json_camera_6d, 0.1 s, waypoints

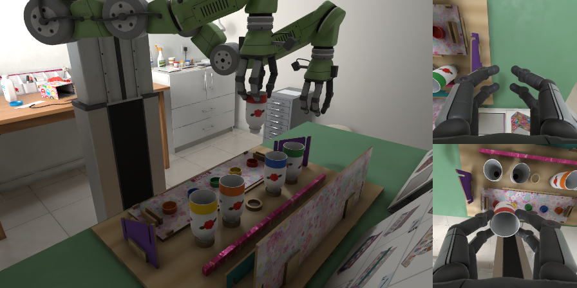R 101 -126 723, 1 92 39, -60 32 -73, 34, tips 19 -25 146, 18 25 146, -18 25 146, -18 -25 146. L 301 -105 880, 1 92 40, 70 -29 65, 19, tips 18 18 146, 18 -17 146, -18 -18 146, -18 17 146. Base. Camera 1257, -1 -92 -40
{"right": {"position": [0.101, -0.126, 0.723], "rotation": [0.799, 0.230, -0.556, -0.601, 0.318, -0.733], "gripper": 0.034, "thumb": [0.019, -0.025, 0.146], "index": [0.018, 0.025, 0.146], "middle": [-0.018, 0.025, 0.146], "ring": [-0.018, -0.025, 0.146]}, "left": {"position": [0.301, -0.105, 0.880], "rotation": [-0.716, -0.272, 0.643, 0.698, -0.290, 0.654], "gripper": 0.019, "thumb": [0.018, 0.018, 0.146], "index": [0.018, -0.017, 0.146], "middle": [-0.018, -0.018, 0.146], "ring": [-0.018, 0.017, 0.146]}, "base": [0.000, 0.000, 0.000]}

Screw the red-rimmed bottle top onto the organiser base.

{"right": {"position": [0.106, -0.114, 0.777], "rotation": [1.000, -0.007, -0.004, -0.001, 0.405, -0.914], "gripper": 0.019, "thumb": [0.018, -0.018, 0.144], "index": [0.018, 0.013, 0.143], "middle": [-0.018, 0.013, 0.143], "ring": [-0.018, -0.013, 0.143]}, "left": {"position": [0.301, -0.105, 0.879], "rotation": [-0.716, -0.273, 0.643, 0.698, -0.289, 0.655], "gripper": 0.019, "thumb": [0.018, 0.018, 0.146], "index": [0.018, -0.018, 0.146], "middle": [-0.018, -0.018, 0.146], "ring": [-0.018, 0.018, 0.146]}, "base": [0.000, 0.000, 0.000]}
